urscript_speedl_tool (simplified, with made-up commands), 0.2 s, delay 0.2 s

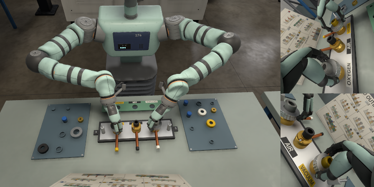R -84 715 439, 0 100 1, 31 1 -95, 45, tips 12 9 105, 21 66 106, 5 67 105. L 84 715 453, 2 100 0, 69 -1 72, 45, tips 13 -11 104, 20 -69 105, 5 -69 105. Base. Camera 771, 2 75 66, 100 -2 0

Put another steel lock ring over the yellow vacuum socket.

right: speedl(in_tool([-0.003, 0.000, 0.000, 0.03, 0.01, 1.98]), a=5)
right: rq_move(158)
right: set_thumb([0.000, 0.000, 0.000])
right: set_index([0.000, 0.000, 0.000])
right: set_middle([0.000, 0.000, 0.000])
left: speedl(in_tool([-0.001, -0.002, 0.000, 0.04, 0.01, 1.93]), a=5)
left: rq_move(159)
left: set_thumb([0.000, 0.000, 0.000])
left: set_index([0.000, 0.000, 0.000])
left: set_middle([0.000, 0.000, 0.000])
set_base([0.000, 0.000, 0.00])
